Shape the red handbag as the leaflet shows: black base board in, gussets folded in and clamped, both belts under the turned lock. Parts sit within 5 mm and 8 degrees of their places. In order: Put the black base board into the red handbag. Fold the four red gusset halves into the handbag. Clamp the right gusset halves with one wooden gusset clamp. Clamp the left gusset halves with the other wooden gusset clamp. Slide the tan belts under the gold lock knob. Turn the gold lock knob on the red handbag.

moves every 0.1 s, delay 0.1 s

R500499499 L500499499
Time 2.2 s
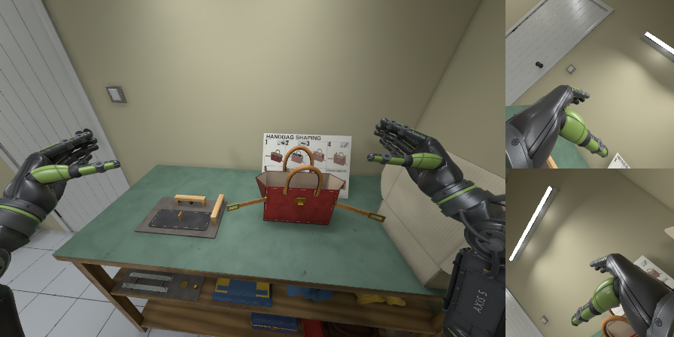C531 R569533334417483553555466576096t515488623i521606624m504606625r487607622l472604602e595621263 L421536328561490579578524443096t515512623i521394624m504394625r487393622l472396602e403619251

hold
Li501500500r500511501l500502501
Li502500500m501500500r500542494l502524507
Li502500500m502500500r502563467l506554496
Lr503549448l507560468
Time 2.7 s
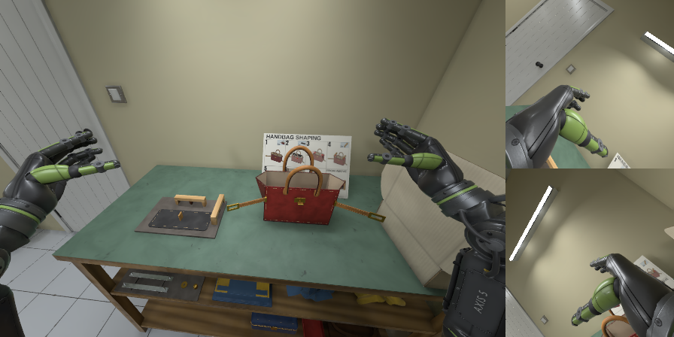C531 R569532334417483553555466576096t515488623i521606624m504606625r487607622l472604602e595621263 L421536328561490579578524443096t515512623i523395624m505394625r487425619l473413608e403619251

Lr502521458l505536455
Ll501510466
Ll500499485
Lr500500498
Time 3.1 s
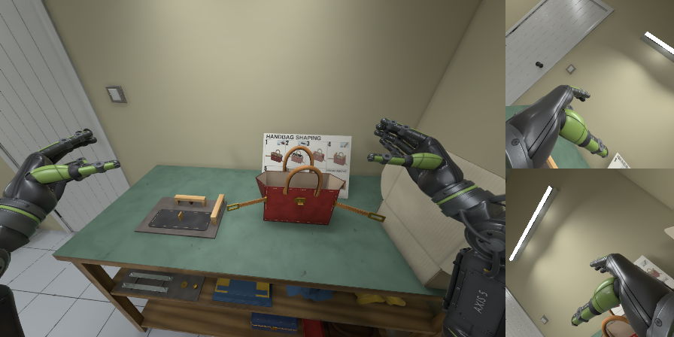C531 R569532334417483553555466576096t515488623i521606624m504606625r487607622l472604602e595621263 L421536328561490579578524443096t515512623i523394624m506394625r490461570l479462564e403619251

Lr500500498l500499497
Ri501500500r500489501l500498501 Lr500500498
Ri502500500m501500500r500458494l502476507 Lr500500498
Rm502500500r502437467l506446496
Rm502500500r503451448l507440468 Lr500499499l501500500
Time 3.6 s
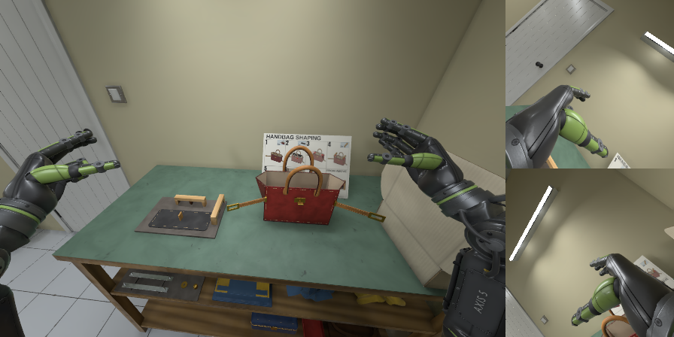C531 R569533334417483553555466576096t515488623i522605624m504606625r487588622l472596606e595621263 L421536328561490579578524443096t515512623i523394624m506394625r490461568l478461559e403619251

Ri501500500l505464455 Lr500499499
Rl501490466
Rl500501485
Rr500500498
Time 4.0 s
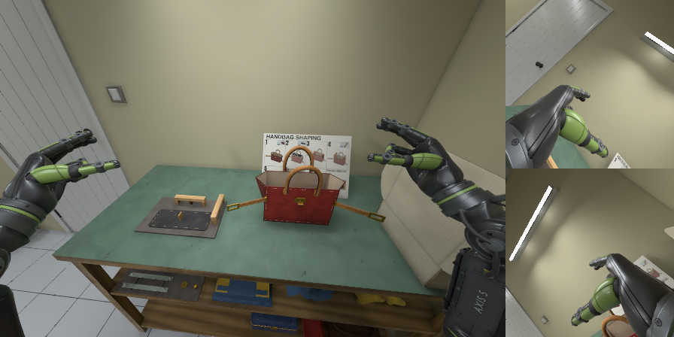C531 R569533334417483553555466576096t515488623i524605624m506606625r490539571l479538566e595621263 L421536328561490579578524443096t515512623i523394624m506394625r490460566l479461559e403619251

Rr500501496l500501497 B501501496
Rr500501496 B502503485
Rr500500498 B504505471
Rr500500499 B506507457
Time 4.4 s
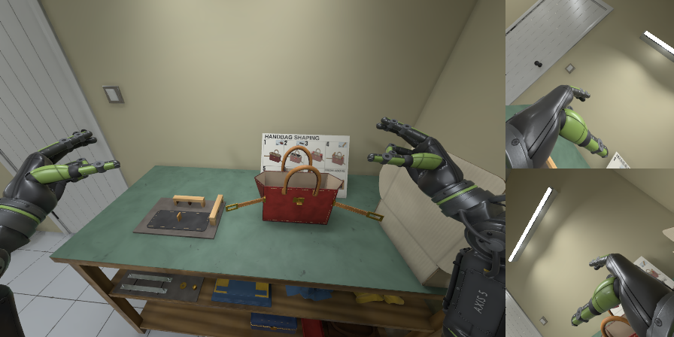C531 R569533334417483553555466576096t515488623i524605624m506606625r490540567l478539560e595621263 L421535328561490579578524443096t515512623i523394624m506394625r490460566l479461559e403619251

B508510445
B510512435
B511512429
B511512426
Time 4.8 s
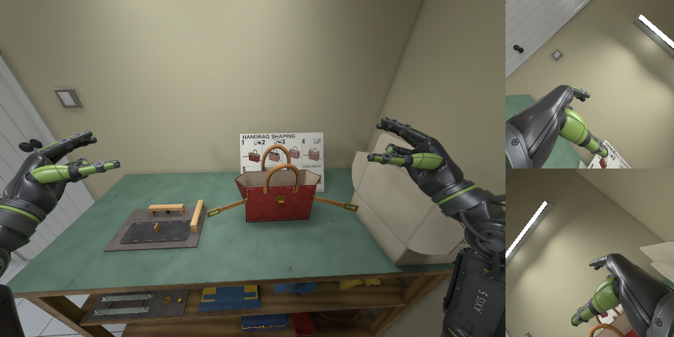C531 R569532334417483553555466576096t515488623i524605624m506606625r490540566l478539559e595621263 L421535328561490579578524443096t515512623i523394624m506394625r490460566l479461559e403619252

B511513427
B511513430
B510511436
B508509446
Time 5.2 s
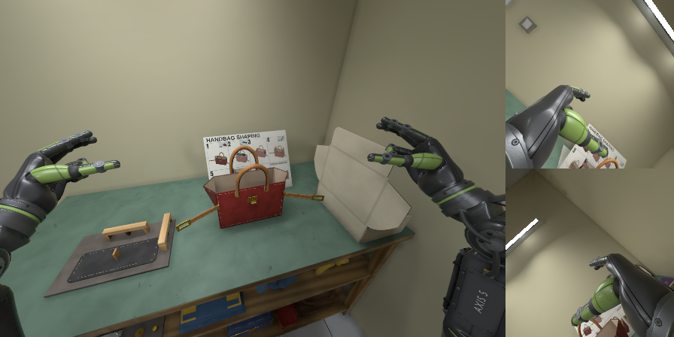C531 R569533334417483553555466576096t515488623i524605624m506606625r490540566l478539559e595621263 L421536328561490579578524443096t515512623i523394624m506394625r490460566l479461559e403619251

B506507458
B504505471
B502503485
hold
